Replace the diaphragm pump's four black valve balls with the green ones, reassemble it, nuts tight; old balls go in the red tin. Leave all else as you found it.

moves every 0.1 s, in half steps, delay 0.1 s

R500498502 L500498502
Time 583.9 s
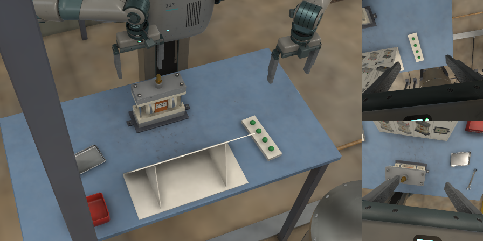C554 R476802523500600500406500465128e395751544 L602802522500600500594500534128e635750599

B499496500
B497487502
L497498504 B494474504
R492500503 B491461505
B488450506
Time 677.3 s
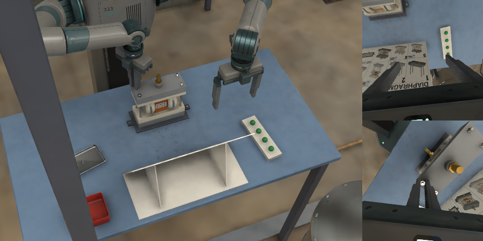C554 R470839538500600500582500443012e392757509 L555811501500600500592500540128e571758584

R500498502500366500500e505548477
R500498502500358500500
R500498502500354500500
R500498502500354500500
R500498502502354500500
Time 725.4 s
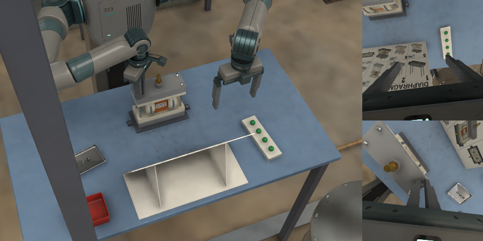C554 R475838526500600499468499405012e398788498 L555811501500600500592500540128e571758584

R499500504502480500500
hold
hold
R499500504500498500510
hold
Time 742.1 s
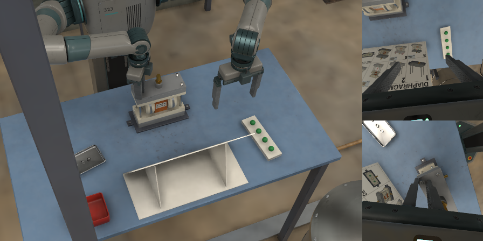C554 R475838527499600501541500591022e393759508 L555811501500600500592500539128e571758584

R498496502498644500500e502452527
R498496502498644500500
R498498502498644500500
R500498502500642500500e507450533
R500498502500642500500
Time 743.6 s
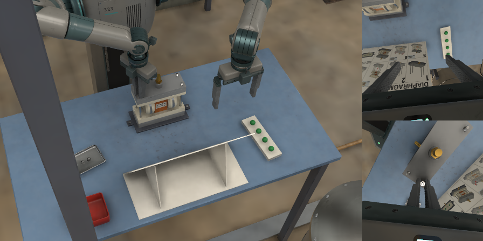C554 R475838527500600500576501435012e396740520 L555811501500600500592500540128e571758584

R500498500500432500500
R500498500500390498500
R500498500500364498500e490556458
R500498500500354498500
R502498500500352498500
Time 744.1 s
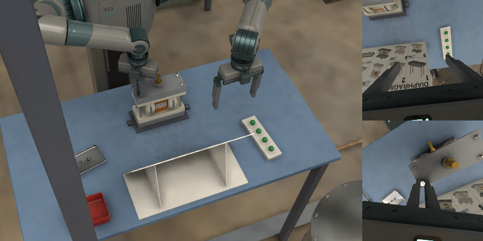C554 R475838527499600500599501487012e394746516 L555811501500600500592500539128e571758584

R502498500500350498500
R502498500500350498500e497558465
R504498501500350498500
R504498501502352498500
R504498501502352498500e502556472
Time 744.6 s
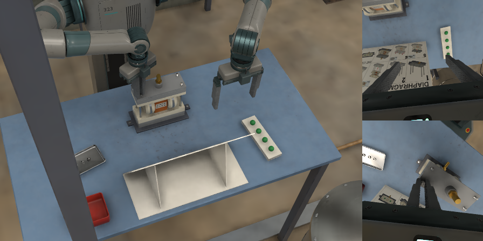C554 R474838527499600500553501585012e393759508 L555811501500600500592500539128e571758584

R504498501502352498500
R506498501500350498500
R506498503500350498500e503550478
R506498503502350498500
R506498503502352498500
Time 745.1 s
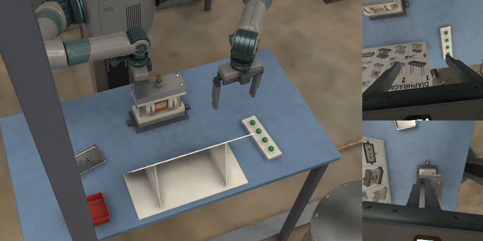C554 R474838526499600499464500593012e394767504 L555811501500600500592500540128e571758584

R505498505502352498500e507550481
R505498505502350498500
R503498505502350498500
R503498507502350498500e508544487
R503498507502352498500
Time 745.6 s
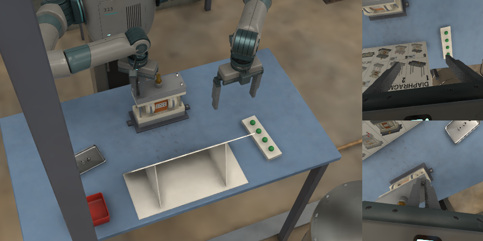C554 R474838526500600499401500516012e395776501 L555811501500600500592500539128e571758584

R503498507502352500500
R503496507502376500500
R501494506502418500500
R501492506
hold
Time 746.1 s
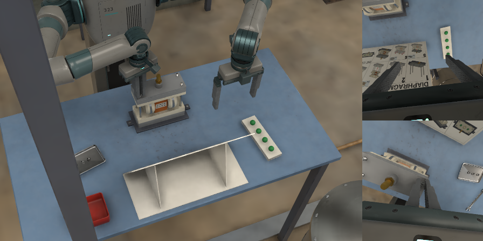C554 R475837526500600500422500438012e396783499 L555811501500600500592500540128e571758584

hold
hold
R489478494500516498500 L477500517500516500500
R475462480500536498500e467474507 L453504532500532500500
R448470456500560500500 L424506550500552500500
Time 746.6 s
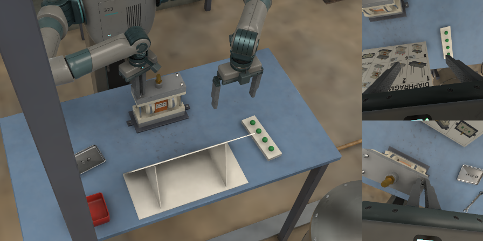C554 R474836526500600500421500438012e396783499 L554811502500600500593500536128e571758584

R426498437500576500500 L404508561500564500500e514494518
R412536425500588500500 L389512567500574500500e510494516
R409564418500594500500 L383514570500580500470e507496511
R410582421500598500500 L378514574500582502500e502500502
R414590425500598502500 L380514576502584502500e497502495
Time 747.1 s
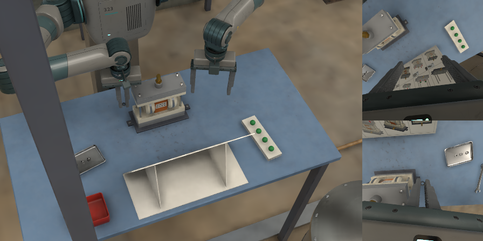C554 R460839512500600500401500490012e379783500 L534814514501600499599499489098e574756588

R415592427498600502500 L380514578502584502500e492502489
R417594430498598502500 L378514577502584500500
R419594430498596500500 L378514577502584500500
R423590432498592500500 L378514575502584500500
R432580440498582500500 L380522574502584502500e469508461
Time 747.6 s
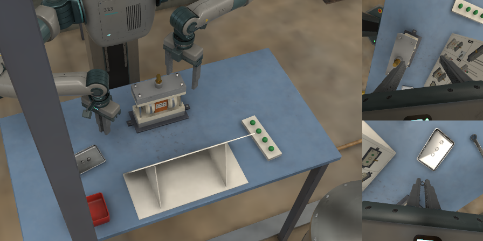C554 R443859497500600501417500556012e360793502 L510817528501600499577499436098e572755587

R442566451498568502500 L391536569502580502500e468514457
R464542471498544502500 L417568555502564502500e478530456
R482520485 L450596535502546502500
R496504497498508500500 L477612519
L493608509
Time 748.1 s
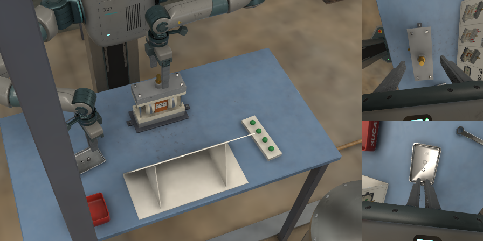C554 R433869489500600500443500582012e351800505 L492829539501600500539499408098e567759579

L497590506
L499568504
L499540504
L501518504500500500460
L501504504500500500460
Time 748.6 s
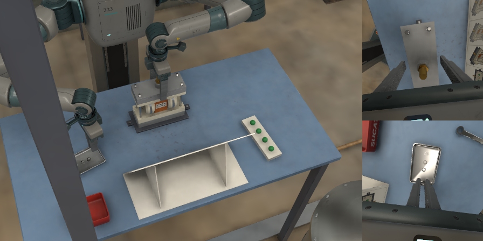C554 R434869489500600500444500583012e350801505 L491845540500600500537500407098e568769574

L502500502500500500461
hold
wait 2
R502518502 L501486504
R502540502 L501472504e499484508
R501562504 L499450504e496472512
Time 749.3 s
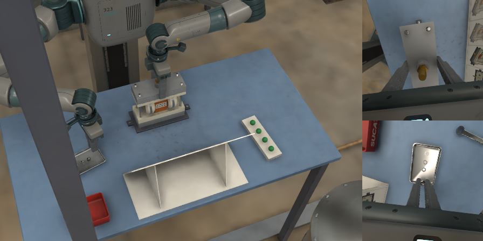C554 R434871489500600500444500583012e350801505 L491845539500600500537500407075e568769574

R499568504 L499434504e496464516
R499564504 L499426504
R499550504 L503426505
R502530502 L521438511
R502512502 L544450518
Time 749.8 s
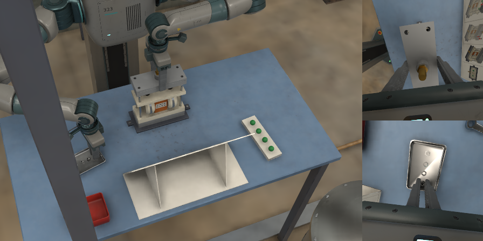C554 R434883489500600500444500583012e351807504 L491832540500600501537501407075e567763577

L576468531
L603482541e580514576
L623490546e590522590
L630494549e593528600
L634496552e590534604
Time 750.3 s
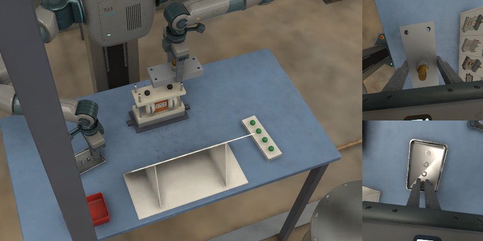C554 R434884489500600500444500583012e351808504 L509827546500600500537500407075e579763589

L634498552e584538607
L634504552e577544608
L628516551e570550605
L611548544e562562590
L592580537e552572572
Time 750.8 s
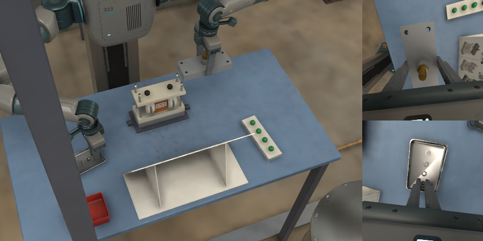C554 R434884489500600500444500583012e351808504 L536829556499600500537500407075e596771611

L569608528e543578553
L553624522e534576541
L542630518e528574532
L538632518e524572530
L534630515e521572525
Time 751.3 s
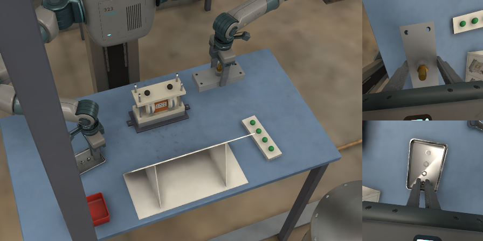C554 R434884489500600500444500583012e351808504 L549852561500600500537500407075e605786623

L530628514e517566523
Re502498498 L523616511
L515600508
L507574505
L501554504
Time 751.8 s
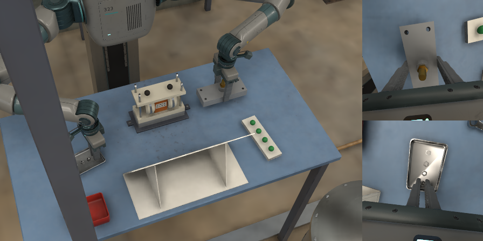C554 R434884489500600500444500583012e351808504 L555877563500600501537501407075e608798627

L500530502498500500500
hold
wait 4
R498500502
R496500501
hold
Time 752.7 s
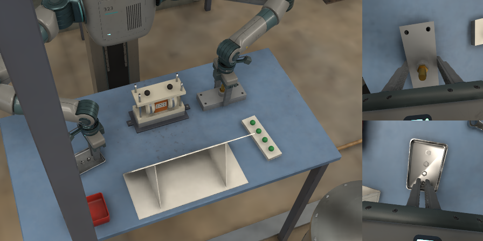C554 R434884489500600500444500583012e351808504 L555883563500600500537500407075e608802628

hold
hold
R498502502500500500510 L498498502500500500523
hold
hold
hold
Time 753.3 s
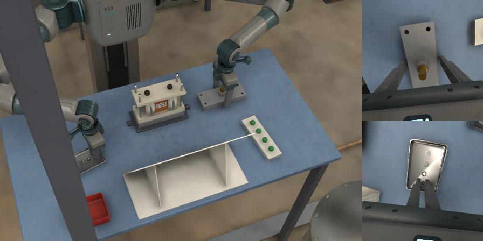C554 R434884489500600500444500583012e350808504 L555883563500600500537500407098e608802628

hold
hold
R498494500 L500494502
R498472500 L500472502
R502444502 L500442502
R512414514500504500500 L498408502
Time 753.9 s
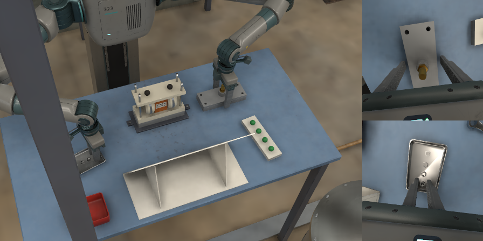C554 R433884489500600500444500583022e350807505 L555882563500600500537500407098e608802628

R528396530500506500500e523446493 L500386500500502500500
R544390547500508500500 L510378489500510500500
R558392559500510500513 L524384473500522500500
R569396568500510500500 L548424446500542500500e491468480
R572398573502510500500 L570468421500560500460
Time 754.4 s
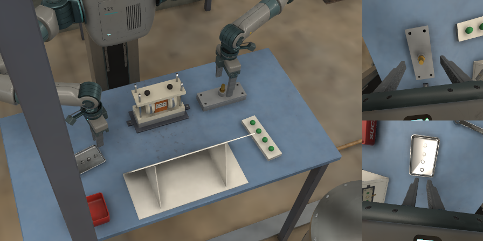C554 R439865495500600499447501585035e355797503 L556861561500600500533500406098e608794629

R574400573502510500500 L584508405500572500460
R574402575502510500500 L591528398500576500460
R576404578500510500500e587428496 L591536400498576498477
R576406579500510500500e591424501 L587536403498574498500e484520439
R579414582500510500500e596426506 L575532416498566498500
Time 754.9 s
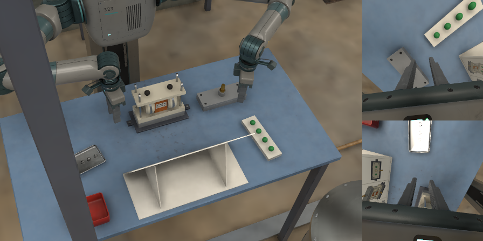C554 R455845509500600500454500589035e370784501 L572860543499600501487501401035e606794621

R583426587500510500500 L563526430498554498500
R588452589500510500500 L541518453496534497500
R588472591500510500500 L522510477496518497500
R581490584502508498500
R566494572502508498500
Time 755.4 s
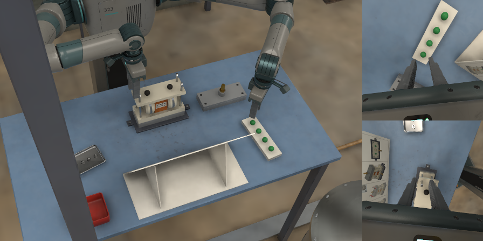C554 R472832526499600499460500592035e391771503 L584866530499600501454500411035e604797613

R542498546
hold
hold
hold
hold
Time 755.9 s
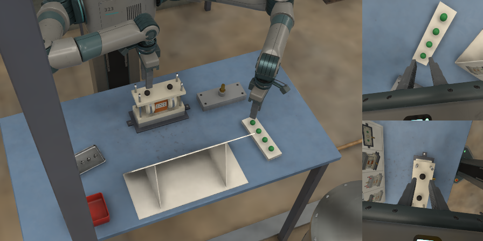C554 R481831535500600500463500593035e403768504 L584866530500600500453500412035e604797613

hold
R498518502
R498540502e503520492
R496564501
R496572501
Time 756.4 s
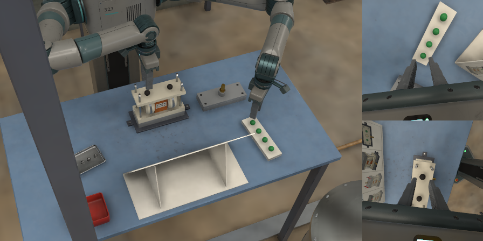C554 R481834536500600500463500593035e403770503 L584866530500600500453500412035e604797613

R496566501
R498550502
R498530502
hold
hold
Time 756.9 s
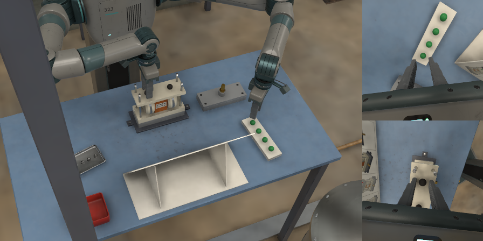C554 R481846535500600500463500593035e404776501 L584866530500600500453500412035e604797613

hold
R496498501500500500475
hold
hold
R498498502
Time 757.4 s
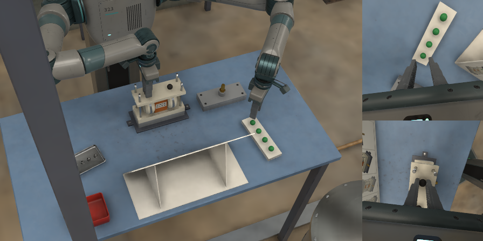C554 R481847535500600500463500593018e404776501 L584866530500600500453500412035e604797613

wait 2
R498472502
R496444499
R490414486
R480404467
R463424434e445476506
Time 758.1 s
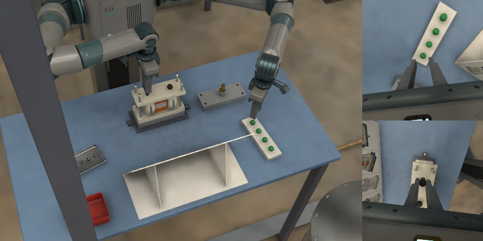C554 R481838534500600500463500593018e403773502 L584866530500600500453500412035e604797613

R447456404
R436488382
R433506375
R433522375
R435532378
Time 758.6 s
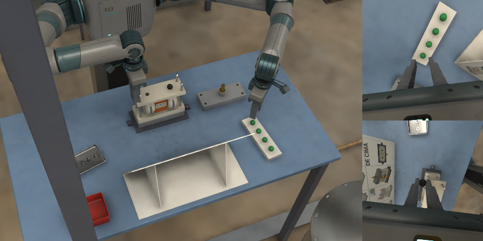C554 R470831514500600501463499593018e388773502 L584866530500600500453500412035e604797613

R435542378e438544493
R435546378
R435550378
R436552380
R436552382
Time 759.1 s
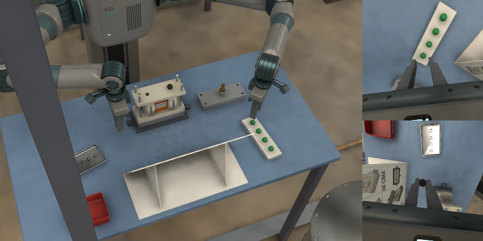C554 R458840489500600501463499593018e375782501 L584866530500600500453500412035e604797613

R438550380
R438550380
R438550380
R438550380
R436552380
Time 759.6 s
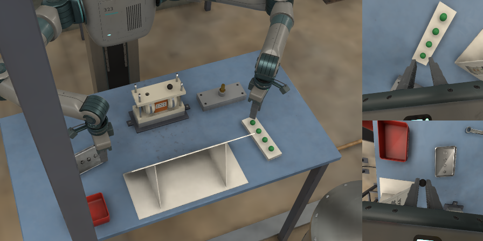C554 R444852462500600501463499593018e369792500 L584866530500600500453500412035e604797613

R438550380e513528494
R438550382
R440548384496498499500
R443546389
R449542402
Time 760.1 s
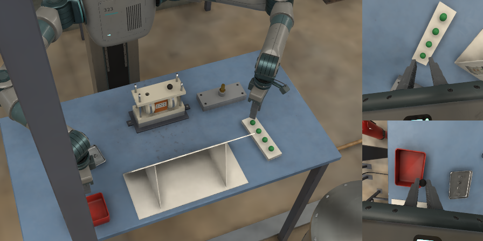C554 R433861440500600501463499593018e371797499 L584866530500600500453500412035e604797613

R459532417
R475520448
R490508474
hold
hold
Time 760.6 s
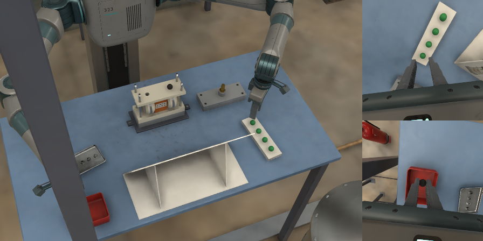C554 R426867426500600500463500593018e377801497 L584866530500600500453500412035e604797613

hold
R500498502
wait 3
R502496502
hold
hold
R499498504
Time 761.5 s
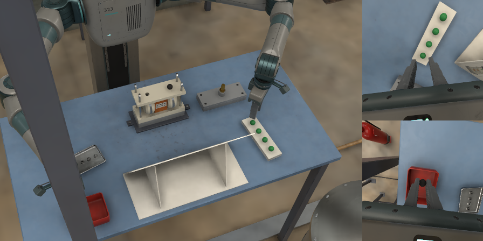C554 R427867426500600500463500593018e378801497 L584866530500600500453500412035e604797613

hold
hold
R492520499
R488542496
R488568496
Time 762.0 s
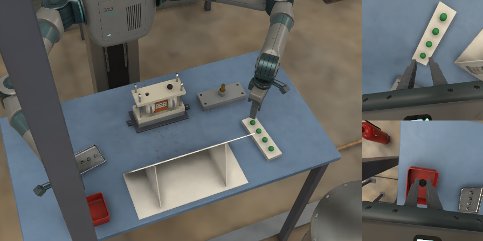C554 R426868426500600500463500593018e378801497 L584866530500600500453500412035e604797613

R492576499
R496570501
R497554504
R499532504
hold
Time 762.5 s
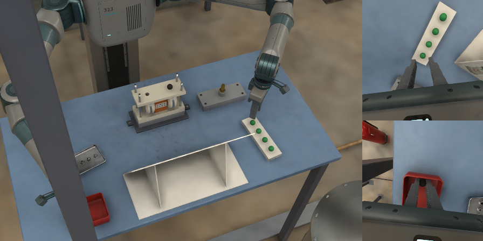C554 R425882425500600500463500593018e377808497 L584866530500600500453500412035e604797613

R500504502
hold
hold
hold
R499498504500498500513
hold
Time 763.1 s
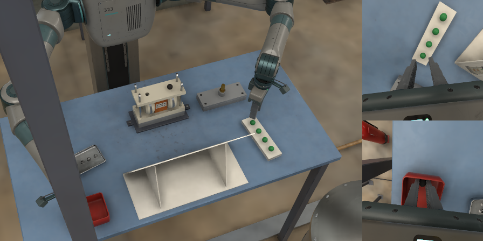C554 R425883425500600500463500593018e378809497 L584866530500600500453500412035e604797613

hold
hold
R498482502
R500456502
R508428515
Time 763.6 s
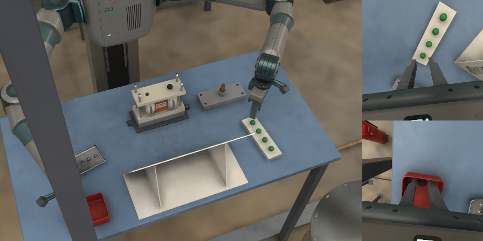C554 R425882425500600500462500592031e377809497 L584866530500600500453500412035e604797613

R524412542
R542412571
R557422595
R567434609502502500504e485460506
R572444615
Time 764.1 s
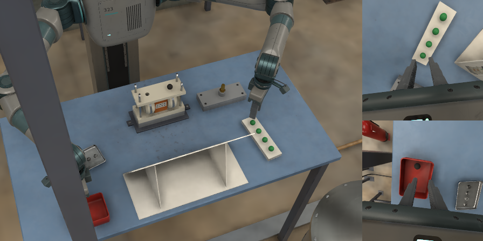C554 R432867436500600499462501592031e373801498 L584866530500600500453500412035e604797613

R574448620
R575450622502500500500
R575448622
R577448622
R577448622
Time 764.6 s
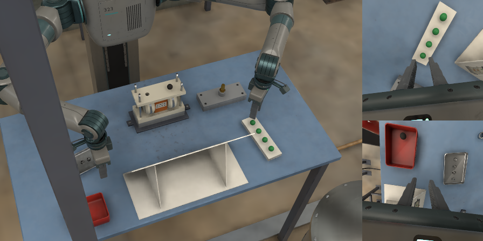C554 R449855462500600499462501593035e372793499 L584866530500600500453500412035e604797613

R575448622
R576448620e549462499
R578448620
R576450620
R575450622
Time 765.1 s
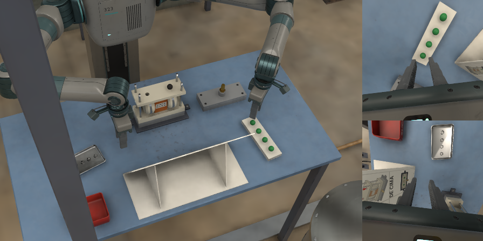C554 R463846484500600499462500593035e378787499 L584866530500600500453500412035e604797613

R575450622
R576448620
R576450620e583454512
R574454622
R575460622500502498500
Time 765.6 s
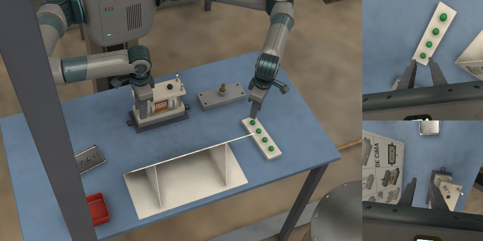C554 R479836508500600500462500593035e393778500 L584866530500600500453500412035e604797613

R575472624
R577482624
R575490622
R569494613
R559496597
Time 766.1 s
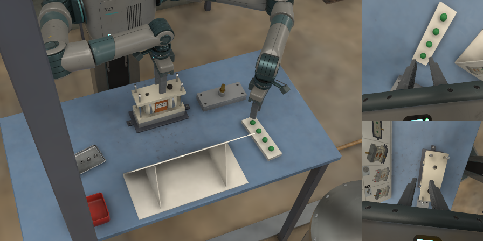C554 R495831533500600499463501593035e413770505 L584866530500600500453500412035e604797613

R542498573e563486525
R522498542
hold
L496496499
hold
